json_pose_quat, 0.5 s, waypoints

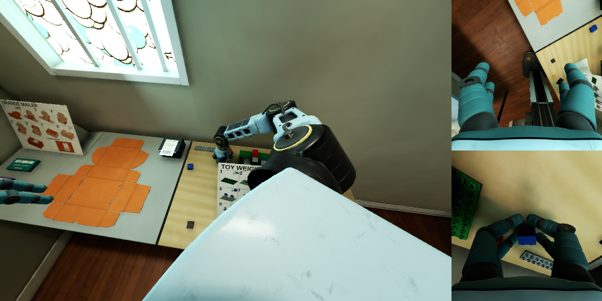R 402 -422 812, 0 0 -100, 48 88 0, 5, tips 19 -13 129, 19 8 128, -19 22 131, -19 -21 131. L 458 153 1266, 0 0 -100, 0 -100 0, 112, tips 19 66 131, 19 -66 131, -19 -66 131, -19 66 131. Base. Head -52 54. Camera 99 -58 1563, 36 -46 -81, -79 -62 0
{"right": {"position": [0.402, -0.422, 0.812], "rotation": [0.001, 0.246, 0.969, 0.000], "gripper": 0.005, "thumb": [0.019, -0.013, 0.129], "index": [0.019, 0.008, 0.128], "middle": [-0.019, 0.022, 0.131], "ring": [-0.019, -0.021, 0.131]}, "left": {"position": [0.458, 0.153, 1.266], "rotation": [0.000, -1.000, 0.000, 0.001], "gripper": 0.112, "thumb": [0.019, 0.066, 0.131], "index": [0.019, -0.066, 0.131], "middle": [-0.019, -0.066, 0.131], "ring": [-0.019, 0.066, 0.131]}, "base": [0.000, 0.000, 0.000], "head": [-0.906, 0.942]}

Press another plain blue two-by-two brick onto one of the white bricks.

{"right": {"position": [0.386, -0.413, 0.806], "rotation": [0.000, 0.245, 0.969, 0.001], "gripper": 0.011, "thumb": [0.019, -0.015, 0.130], "index": [0.019, 0.012, 0.129], "middle": [-0.019, 0.014, 0.129], "ring": [-0.019, -0.013, 0.129]}, "left": {"position": [0.458, 0.152, 1.266]}, "head": [-0.904, 0.941]}
